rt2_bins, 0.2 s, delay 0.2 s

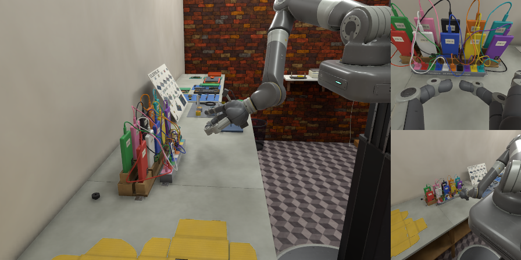R 536 -161 933, 85 -10 -51, -12 -99 -1, 13, tips 0 -19 158, 30 125 157, 0 17 160, -30 125 157. Base. Camera 583 951 1338, 0 -94 -34, -100 1 -1

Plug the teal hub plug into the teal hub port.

0 128 128 128 128 128 128 208 128 119 129 128 128 128 128 137 128 128 128 128 128 128 128
